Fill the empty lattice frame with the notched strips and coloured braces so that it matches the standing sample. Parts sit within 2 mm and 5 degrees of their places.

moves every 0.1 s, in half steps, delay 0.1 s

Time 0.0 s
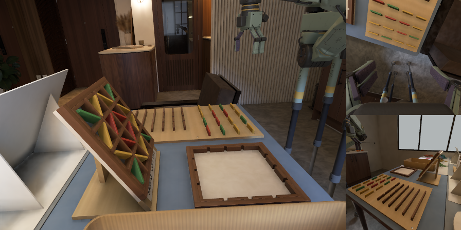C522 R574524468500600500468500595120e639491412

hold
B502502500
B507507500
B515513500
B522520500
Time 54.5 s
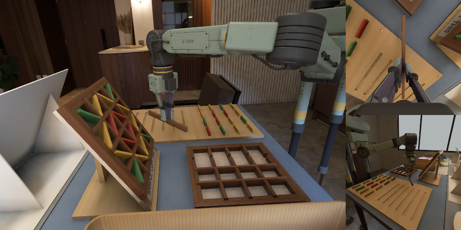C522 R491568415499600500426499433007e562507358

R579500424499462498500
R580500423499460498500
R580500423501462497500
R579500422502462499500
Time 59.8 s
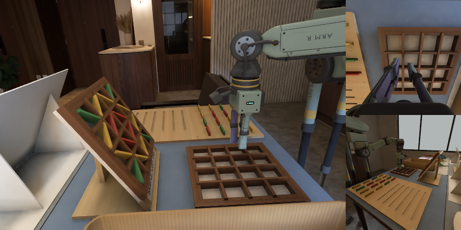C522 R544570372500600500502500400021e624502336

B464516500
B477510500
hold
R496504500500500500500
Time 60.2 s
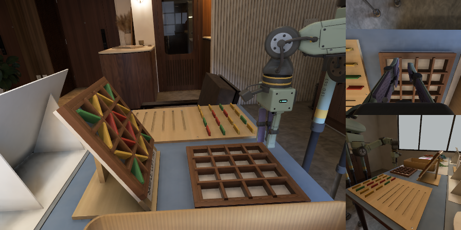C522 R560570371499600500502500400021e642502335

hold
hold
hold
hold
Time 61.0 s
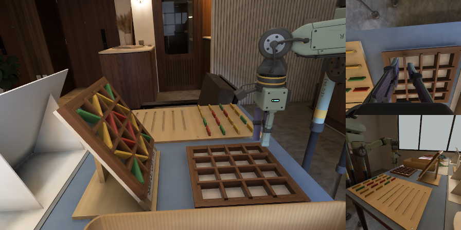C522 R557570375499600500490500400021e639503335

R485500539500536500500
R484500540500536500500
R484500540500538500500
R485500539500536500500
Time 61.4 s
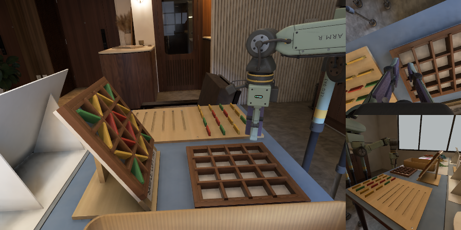C522 R553571384499600500463500407021e631504335

R486500540500538500500
R485500541500538500500
R484500540500536500500
R485500539500536500500
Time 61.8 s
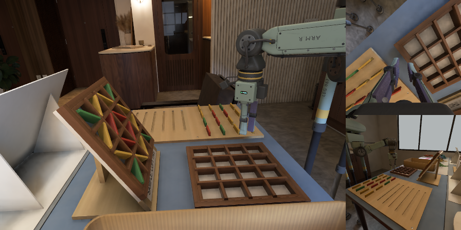C522 R550571393500600500439500421021e623505336

R485500539500538500500
R485500539500538500500
R485500541500538500500
R485500541500538500500
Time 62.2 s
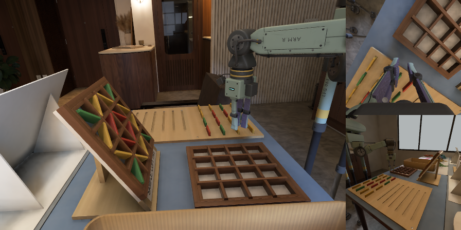C522 R547570401500600500419500441021e614507339

R486500540500536500500
R485500539500536500500
R485504539500538500500
R485508539500538500500
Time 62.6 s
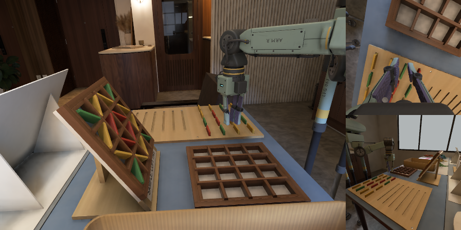C522 R544571410500600500406500466021e606508342

R485514541500538500500
R485518539500534500500
R489520529500528500500
R494520517501520502500
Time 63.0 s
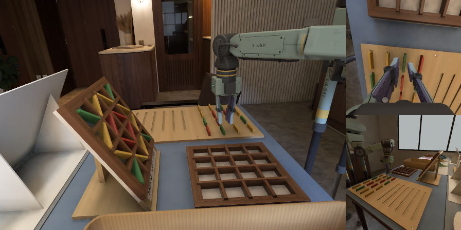C522 R541574419500600499400500494021e595512347

R497514506
R501508502500502500500
R500504500
hold
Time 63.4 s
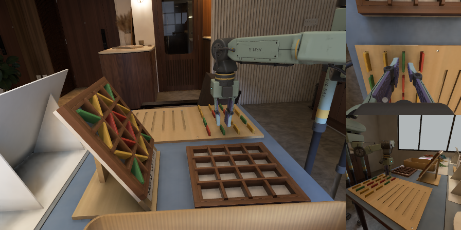C522 R540577419500600499400500498021e594513347

hold
hold
R500514500
R500528500
R500528500
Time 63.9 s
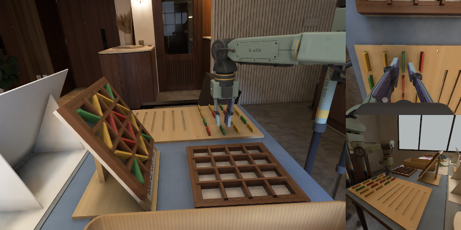C522 R540579419500600499400500498021e594514347

R500518500500500500479
hold
R500504500
hold
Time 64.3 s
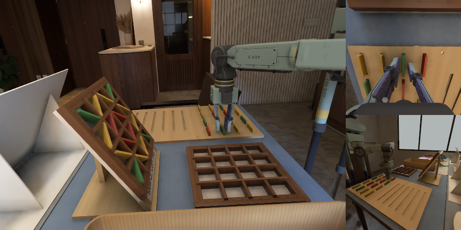C522 R540582419500600500400500498021e594515347

hold
hold
hold
hold
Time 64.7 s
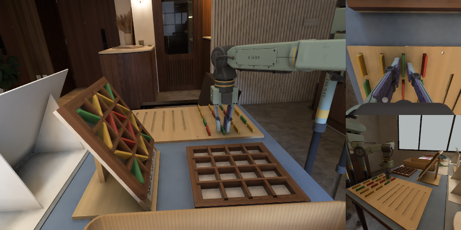C522 R540582419500600500400500498012e594515347

hold
R500474500
R500450496500502500500
R495442484500510500500
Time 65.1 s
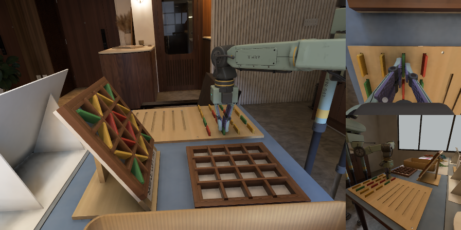C522 R540580419500600500400500498006e594515347

R491450468502516499500
R483464443502520499500
R475476422500522500500
R472488412500522500500
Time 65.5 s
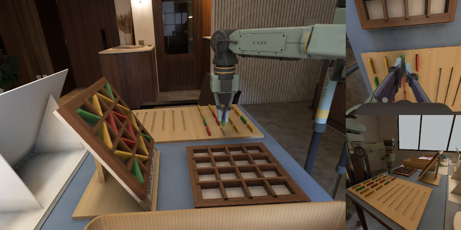C522 R538569412500600500400500509006e599511345

R473496409498520501500
R472500408498520501500
R473500409498522501500
R473500409498522501500
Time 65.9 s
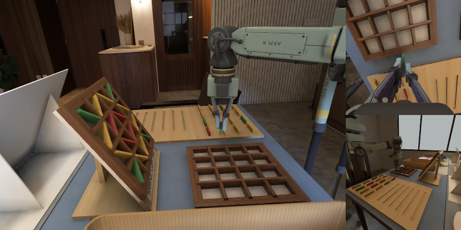C522 R532568393500600501403500524006e606514340

R472502408498522501500
R472502408500520500500
R472500412500520500500
R471500410498522501500
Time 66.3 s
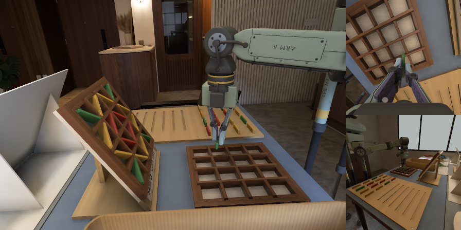C522 R526568373500600501408500540006e609517338

R471500410497522502500
R473504409498522501500
R473508414498522501500
R478514430498520501500
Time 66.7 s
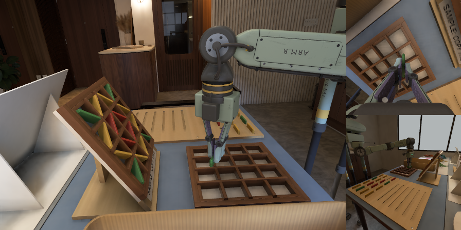C522 R519569351500600501417500556006e608519338

R484516449498520501500
R490518467498520501500
R492518482498516501500
R496516493498510501500
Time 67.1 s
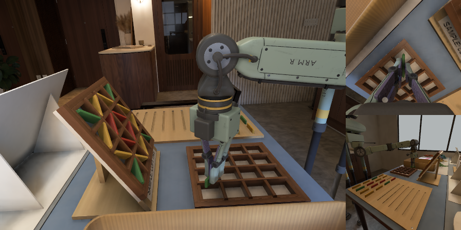C522 R517571341500600501425500566006e606521339

R499510498
R500506500
R500504500
hold
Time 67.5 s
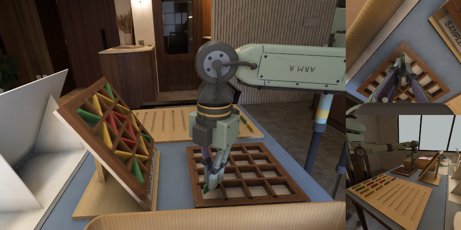C522 R516574340500600500428500570006e606522339

hold
R500500500
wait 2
R501502502
R499506503501500497500
R500508500
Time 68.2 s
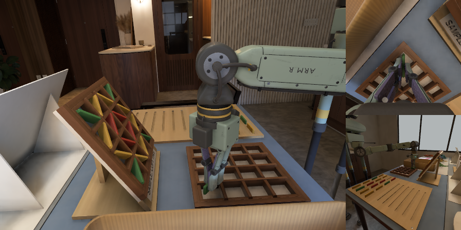C522 R516575340500600500428500570006e606522339

R500510500
R500512500
R500512500
R500510500
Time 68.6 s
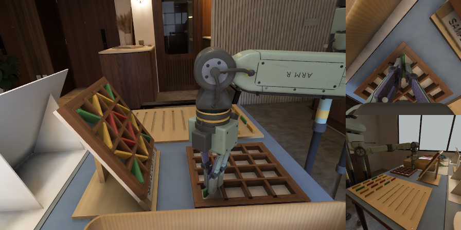C522 R516577340501600500428500570006e606523339

R500508500
hold
R500502500
hold
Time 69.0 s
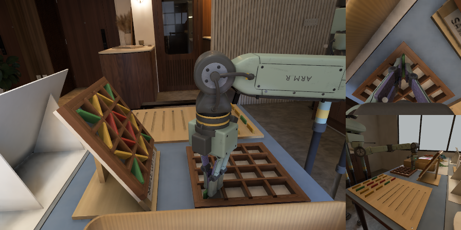C522 R516578340501600500428501570006e606524339

hold
R500500500500500500515
hold
hold
hold
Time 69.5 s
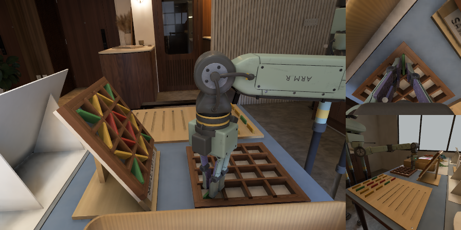C522 R516578340501600500428500570016e606524339

hold
hold
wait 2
R500488500
R501474502500498500500
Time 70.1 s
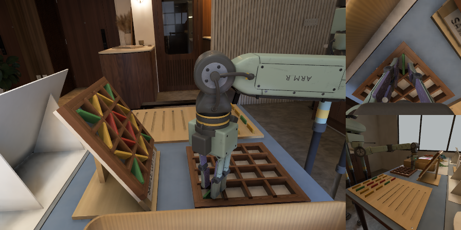C522 R516578340501600500428501570021e606524339

R506466515500490500500
R514470531500482500500
R525478555500480500500
R536486574500478500500
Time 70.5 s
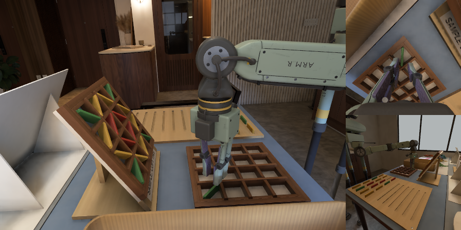C522 R518572345501600500422500563021e607521339

R540492585500478500500
R542498591500478500500
R544500595502480499500
R546500596502480499500
